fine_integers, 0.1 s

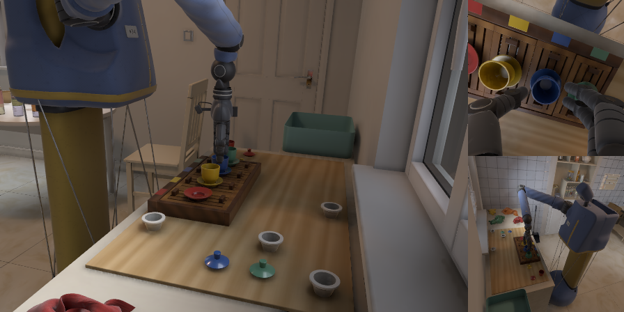R 527 -219 124, 0 1 -100, -18 98 1, 67, tips 0 -45 176, 15 44 178, -15 44 178. Base. Camera 761 -1348 475, -16 94 -30, 98 18 4
52736,-21900,12358,2839,-31271,-153,6659,0,-4532,17633,1517,4374,17771,-1517,4381,17809,0,0,0

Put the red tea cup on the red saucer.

52317,-19308,14841,2840,-31274,-41,6714,0,-4522,17636,1517,4394,17776,-1517,4400,17813,0,0,-1
